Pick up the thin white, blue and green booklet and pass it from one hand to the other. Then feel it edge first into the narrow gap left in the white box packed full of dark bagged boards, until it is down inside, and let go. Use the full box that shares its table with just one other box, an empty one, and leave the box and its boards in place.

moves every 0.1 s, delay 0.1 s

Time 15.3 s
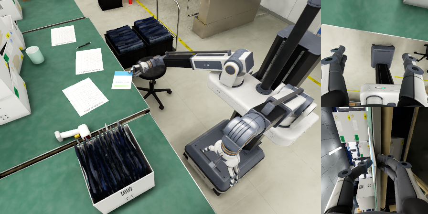C552 R444761535414511451510599506009t500487645i512513647m488513647e514743550 L557680318500600500442500581126t500575645i512426647m488426647e576629333

Rt500503500i500495500m500495500
Rt500499500i500495500m500495500
Ri500497500m500499500
Rt500507497i500497498m500497498
Rt500513495i500495497m500495497
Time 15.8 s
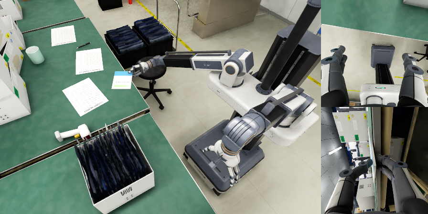C552 R444761535414511451510599506003t500487646i512508647m488508647e514743550 L557680318500600500442500581126t500575645i512426647m488426647e576629333

Rt500516493i500492496m500491496
Rt500513494
Ri500491496m500490496
hold
hold
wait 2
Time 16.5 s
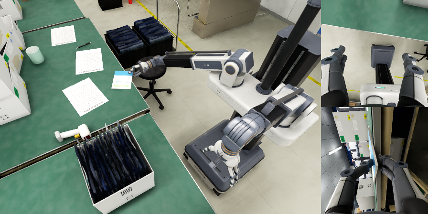C552 R444761535414511451510599506000t500491645i512508646m488508646e514743550 L557680318500600500442500581126t500575645i512426647m488426647e576629333

R501498500
hold
R501498500
R501498500
hold
L501498500
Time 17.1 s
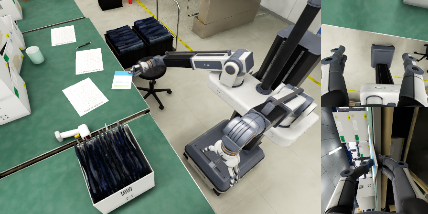C552 R444761535414511451510599506000t500491645i512508646m488508646e514743550 L557680318500600500442500581126t500575645i512426647m488426647e576629333

R501493500e500495499 L501494500e500495500
R501485500e500486499 L501486500e500487500
R501477500e500478500 L501479499e500479500
R501475500e500476499 L501476499e500477500
R500476500e500477499 L501476500e500477500
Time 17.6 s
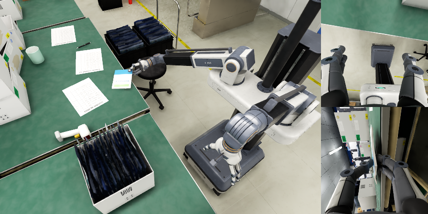C552 R444755535413511451510599506000t500491645i512508646m488508646e515737550 L557674318500600500442500581126t500575645i512426647m488426647e576624333

R500481500e499482499 L501481500e501482501
R501489499 L501490500
hold
L501498500
hold
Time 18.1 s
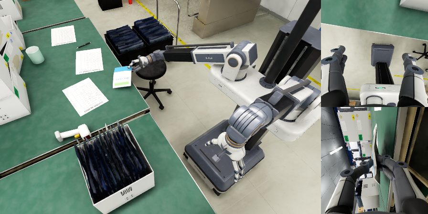C552 R444748535414512451510599506000t500491645i512508646m488508646e515730550 L557667318500600500442500581126t500575645i512426647m488426647e576617333

hold
R502492495500498502500 L499498500500503501500t500499500i500502500m500502500
R503484488500496504500 L497497500500505502500t500495502i500504502m500504502
R506473477499493506500 L496496501501507503500t500497500i500503500m500503500
R508464470499491509500 L495496501501509504500t500493503i500505502m500505502
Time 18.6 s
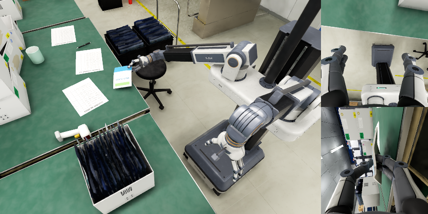C552 R445745532415509449507600506000t500491645i512508646m488508646e514729549 L556666319498600500445500583126t500574646i512428647m488428647e576616333

R510458464499489511500 L494496501500511504500t500483504i500513503m500513503
R512457461499487512500 L493496502500511504500t500498499i500502499m500502499
R513457460500487512500 L492495502501511505500i500499498m500499498
R515457460500487512500 L493495501501511505500t500505496i500498497m500498497
R517459459500487513500 L493495501501511504500t500499499i500501499m500501499
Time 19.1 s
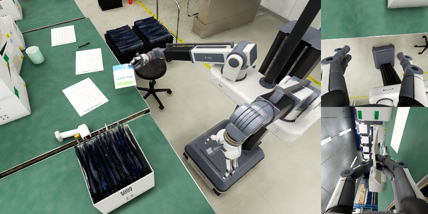C552 R450724513427494432487599504000t500491645i512508646m488508646e514718540 L552665320491600502462495592114t500566647i512435648m488435648e576615333

R518461458501486514500 L493495502500511504500t500496499i500504499m500504499
R518463456502486514500 L493495502500511505500t500495500i500504500m500504500
R519464456502486514500 L493495501501511505500i500505500m500505500
R520467454502486514500 L493495501501512505500t500497500i500505500m500505500
R520470452503486514500 L493495501501512504500i500505500m500505500
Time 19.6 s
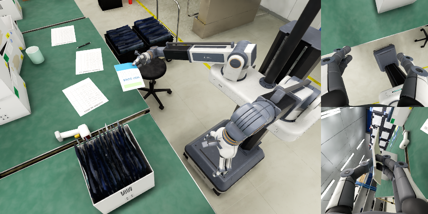C552 R461703489449480416463593501000t500491645i512508646m488508646e512707528 L547662321484599505483492598106t500562646i512439647m488439647e575613331

R519473450504486515500 L493495502501511504500t500498500i500505500m500505500
R519476448505487515500 L493496501500511505500t500494500i500505500m500505500
R518479446506487515500 L493496501500511505500t500497500i500505500m500505500
R518482445506486516500 L493495502501511504500t500494500i500505500m500505500
R516485444506486516500 L492495502501511504500t500498500i500504500m500504500
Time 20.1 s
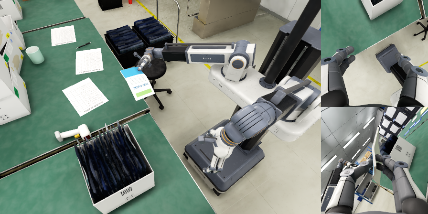C552 R472690461478478405440580496000t500491645i512508646m488508646e508697510 L543660321477597510505491599093t500556646i512447647m488447647e575612329

R515488444506487515500 L492495502501511505500t500494500i500505500m500505500
R515490443507487516500 L493495501501511505500t500496500i500505500m500505500
R515492442507487516500 L493495501501511504500t500487500i500511500m500511500
R514493442507487516500 L493496502500511504500t500497500i500504500m500504500
R514494442507487515500 L493496502500511505500t500495500i500504500m500504500
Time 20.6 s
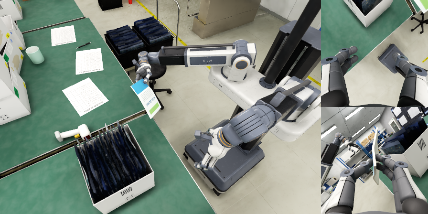C552 R481684430508488401421559487000t500491645i512508646m488508646e501687486 L538658322473595517526491596076t500548646i512455647m488455647e573611326

R515494442507487515500 L493495502501511505500t500501500
R515494442507486516500 L492495502501511504500t500495500i500504500m500504500
R515493442507486516500 L492495502501511504500t500497500
R515492442507486516500 L493495502501511505500t500496500i500505500m500505500
R516490442507486516500 L493495501500511505500t500496500i500504500m500504500
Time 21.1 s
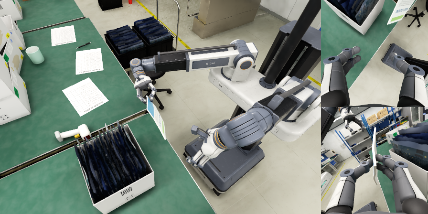C552 R489682398534507406412537471000t500491645i512508646m488508646e494676457 L533656323469592524547493588065t500543646i512460647m488460647e570611324

R517488442507486515500 L493495502500511504500t500495500i500505500m500505500
R518486443506487515500 L493495502501512504500t500495500i500504500m500504500
R519484444506487515500 L493496502501512505500t500495500i500505500m500505500
R520480445506487515500 L493495502501510505500t500495500i500504500m500504500
R521478447505487515500 L494495502500509504500t500495500i500504500m500504500
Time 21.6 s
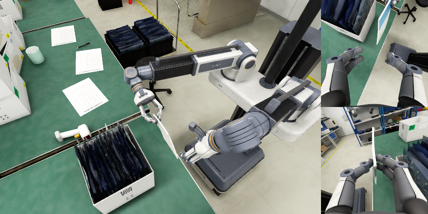C552 R499677366551531420414516451000t500491645i512508646m488508646e492660424 L528654324468589531565497576053t500536646i512467647m488467647e566610320

R521477451504488514500 L495496502500508503500t500496499
R520478457504490512500 L496497501500506502500t500489497i500509498m500509498
R516483469503493509500 L498497501500503501500t500499500i500501500m500501500
R511488480501495505500 L500498501500501501500t500501500
R506494491500498502500 L501498502t500503501
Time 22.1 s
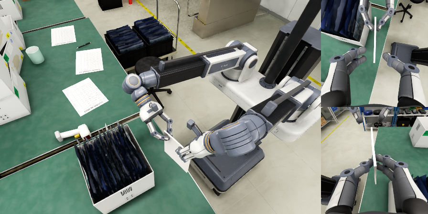C552 R509667342557550435424502435000t500491645i512508646m488508646e496641395 L525653325468588536574500567036t500527644i512474646m488474646e563610318

R502497498
hold
hold
hold
R501499501
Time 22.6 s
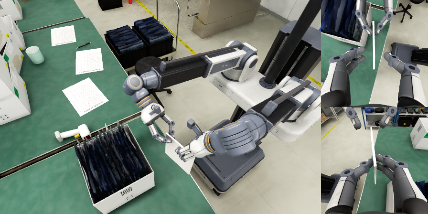C552 R511665340557551436425500434000t500491645i512508646m488508646e497639392 L525653325467587536574500567042t500530645i512471647m488471647e564610318

L502498501
R501499502 L502497501
hold
hold
hold
L501500502t500498500i500502500m500502500
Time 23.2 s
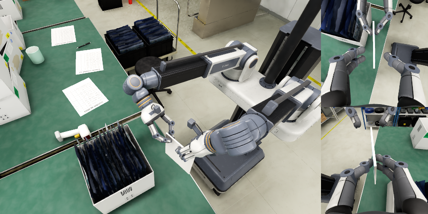C552 R511666340557551436425500434000t500491645i512508646m488508646e497640393 L526653325467587536574500567042t500530645i512471647m488471647e564610318

L500502503t500495499i500504499m500504499
L499506504t500499500i500501500m500501500
L497508505t500496499i500503499m500503499
L497509506t500501500i500499500m500499500
L497510507t500497500i500502500m500502500
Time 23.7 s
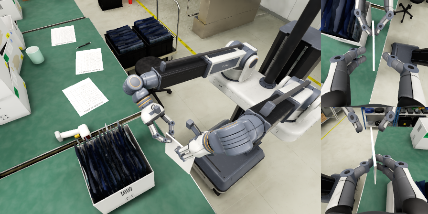C552 R511666340557551436425500434000t500491645i512508646m488508646e497640393 L525655326467587536574500567036t500527645i512474646m488474646e563612319

L497511507t500499501i500502501m500502501
L496511506t500497501i500504501m500504501
L497510506500501500500t500496500i500504500m500504500
L498508505t500495500i500505500m500505500
L498505504t500499500i500501500m500501500
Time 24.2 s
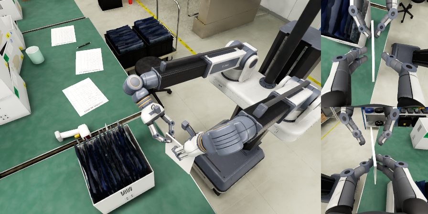C552 R511666340557551436425500434000t500491645i512508646m488508646e497640393 L522662329468587536575500567029t500524645i512477647m488477647e561618322

L499503503t500496499i500504499m500504499
L500501502t500498500i500503500m500503500
Li500502500m500502500
Lt500498500i500502500m500502500
Lt500496500i500505500m500505500
hold
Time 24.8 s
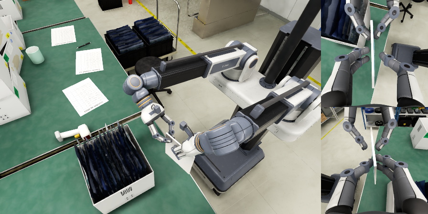C552 R511665340557551436425500434000t500491645i512508646m488508646e497640393 L521664330468587536575500566020t500519645i512482646m488482646e560619323

Lt500496500i500505500m500505500
Lt500496500i500505500m500505500
Lt500496500i500505500m500505500
Lt500496500i500505500m500505500
Lt500496500i500501500m500505500
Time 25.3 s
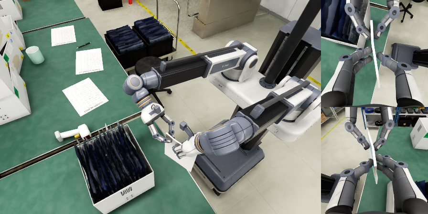C552 R511666340557551436425500434000t500491645i512508646m488508646e497640393 L521664330468587536575500566007t500513645i512488647m488489647e560619323

Lt500501500m500505500
Lt500499500i500503499m500501500
Lt500496498i500506497m500502498
Lt500492497i500508497m500503498
Lt500492496i500508497m500504498
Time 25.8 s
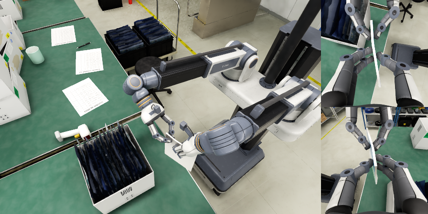C552 R511666340557551436425500434000t500491645i512508646m488508646e497640393 L521664330468587536575500566003t500511645i512489647m488493646e560619323

hold
Lt500493497m500505498
hold
hold
Rt500506497i500496498m500495498
Rt500501500i500499500m500499500
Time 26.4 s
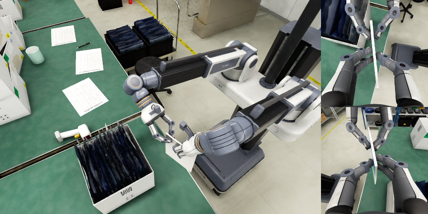C552 R511665340557551436425500434000t500491645i512508646m488508646e497640393 L521664330468587536575500566001t500510645i512490647m488493646e560619323

Rt500499500i500502500m500502500
Rt500498500i500503500m500503500
Rt500497500i500504500m500504500
Rt500492500i500508500m500508500
Rt500490500i500510500m500510500
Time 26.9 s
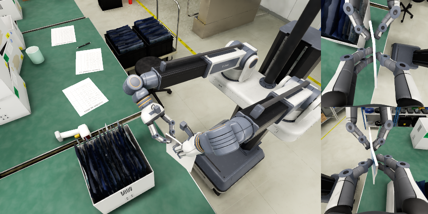C552 R511665340557551436425500434008t500487646i512511646m488512647e497640393 L521664330468587536575500566001t500510645i512491646m488493646e560619323

hold
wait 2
Ri500501500
hold
R498496504
R493492509
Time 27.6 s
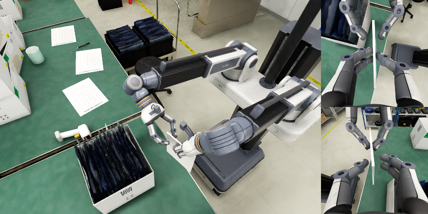C552 R511665340557551436425500434026t500478646i512520646m488521647e497640393 L521664330468587536575500566001t500510645i512491646m488493646e560619323

R490490520501500502500t500499500i500502500m500501500
R489493534503500505500
R494502545504500508500t500497500i500503500m500503500
R503515549506501511500
R511523550508501513500t500496500i500504500m500504500 L498498503
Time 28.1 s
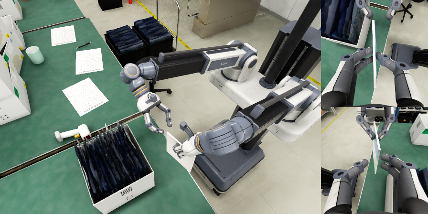C552 R506664353553557437425497434029t500476646i512522646m488522647e495635404 L521664330468587536575500566001t500510645i512491646m488493646e560619323

R513525551509500514500 L494497507499501501500
R513525551509500513500t500496500i500504500m500504500 L487496513498503503500
R514524551509500513500 L480496519497505505500
R515522551510500512500t500496500i500504500m500504500 L473495525495506506500
R516521551511499511500 L468494530494507507500
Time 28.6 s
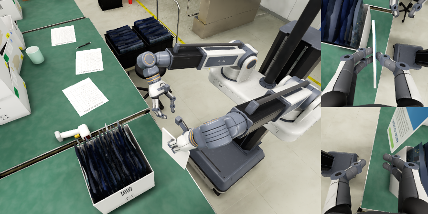C552 R511678381536577447426489434039t500471646i512527647m488527647e512638424 L515663335466587535577505563001t500510645i512491646m488493646e556619327

R516520550511499511500t500496500i500504500m500504500 L465493531494508507500
R517518548510499510500 L466494528495507507500
R515515540509499508500i500503500m500503500 L467495522495506507500
R510510528507499505500 L469496515496505506500
R506505515504500503500t500499500i500501500 L472498506497503505500
